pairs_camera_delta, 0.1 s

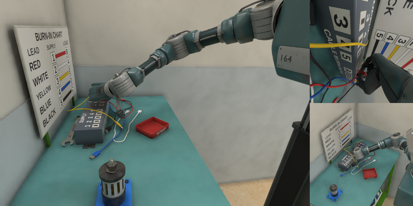R -242 -19 800, -14 11 98, -99 8 -15, 0, tips 18 35 106, 19 56 107, 7 45 63, -10 43 56, -22 42 51. Base. Camera 1194, 4 -92 -39

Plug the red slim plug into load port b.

position x=+0 y=+3 z=+0 rotation rx=+0.0 ry=+0.0 rz=-0.2 grip=-1 thumb thumb_x=+3 thumb_y=+16 thumb_z=-9 index index_x=+3 index_y=-15 index_z=-10 middle middle_x=+0 middle_y=+0 middle_z=+0 ring ring_x=+0 ring_y=+0 ring_z=-1 little little_x=+1 little_y=-1 little_z=+1 | base forward=+0 left=+0 turn_left=+0.0
